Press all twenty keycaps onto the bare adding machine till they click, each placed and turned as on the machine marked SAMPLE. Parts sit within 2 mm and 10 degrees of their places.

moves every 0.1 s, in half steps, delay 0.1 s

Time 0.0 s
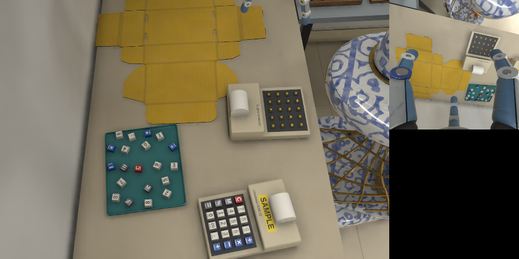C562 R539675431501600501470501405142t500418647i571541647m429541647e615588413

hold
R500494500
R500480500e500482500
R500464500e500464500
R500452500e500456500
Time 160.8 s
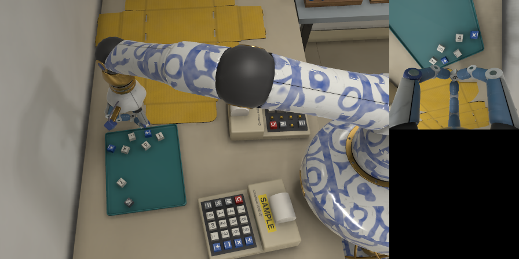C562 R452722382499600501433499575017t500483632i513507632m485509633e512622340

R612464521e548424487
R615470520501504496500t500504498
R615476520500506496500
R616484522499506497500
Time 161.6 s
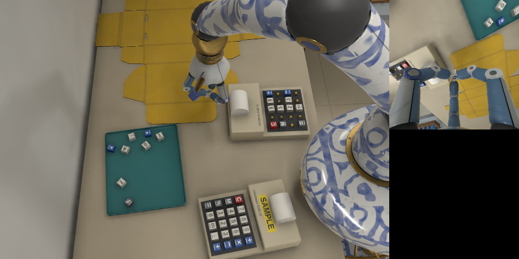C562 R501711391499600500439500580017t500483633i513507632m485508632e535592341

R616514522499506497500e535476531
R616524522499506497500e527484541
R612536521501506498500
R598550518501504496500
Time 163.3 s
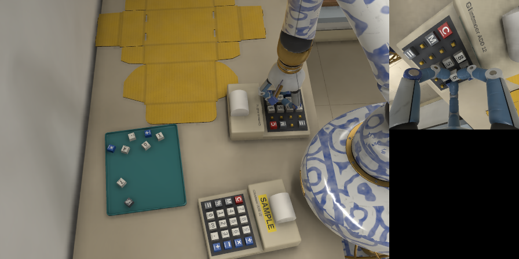C562 R546734399500600500448500585017t500483632i513507632m485508632e543593374

R500508500
hold
R500502500
hold
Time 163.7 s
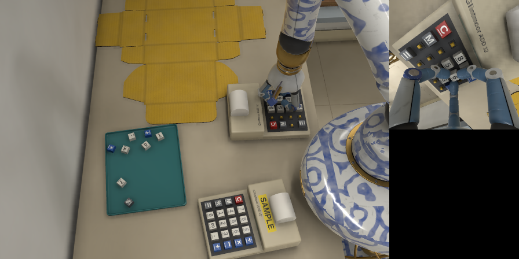C562 R546735400500600500448500585017t500483632i513507632m485508632e543594376

hold
Rt500503498i497498498m504497497
Rt500501499i499499499m501499499
Rt500499500i501500500m499500500
Rt500498500i501501500m499501500
Rt500498500i502502500m498501500
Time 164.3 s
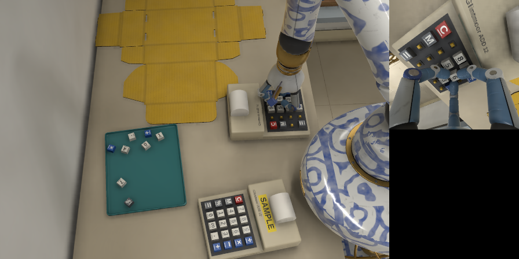C562 R546735399500600500448500585017t500483632i514507632m485508632e543594376

Rt500498500m498501500
Ri502502500m499501500
R500494500i502501500
R500490500
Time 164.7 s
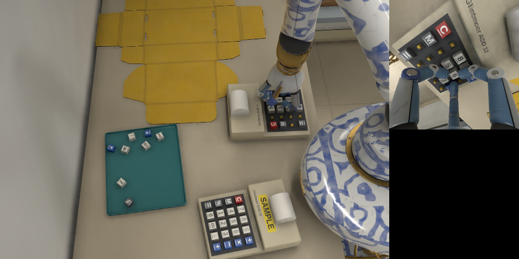C562 R546735399500600500448500585022t500481633i516509632m483509633e543594376

hold
R500498500
hold
R500498500
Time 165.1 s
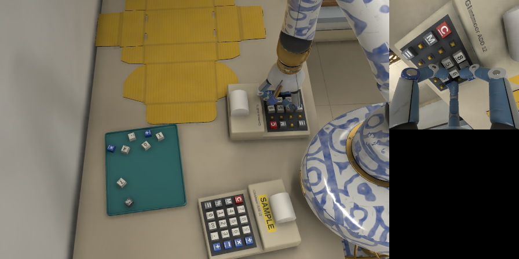C562 R546734399500600500448500585023t500480633i517509632m483510633e543594374

hold
Rt500503500i498499500m502499500
Rt500505500i496498500m504498500
R499500497t500505500i496498500m504498500
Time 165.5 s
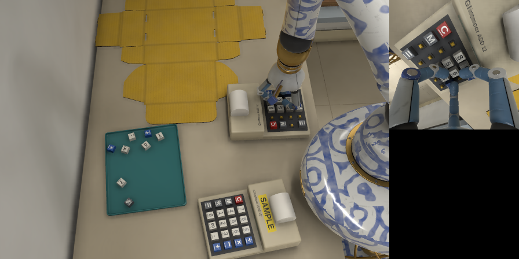C562 R546734399500600500448500585021t500482633i516509632m484509633e543594374

R499502497t500504500i496498500m504498500
R500504500t500504500i496498500m504497500
R500506500t500504500i496498500m504497500
R500510500t500500499i499500500m501499500
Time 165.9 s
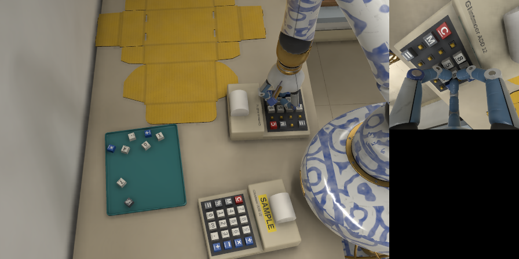C562 R546735399500600500448500585010t500488633i511507633m489506633e543594374

R500508500t500502499i496498498m504498498
R500500500t500499500i499500500m501500500
Rt500502500i497498499m503499499
Rt500503498i496498497m504498497
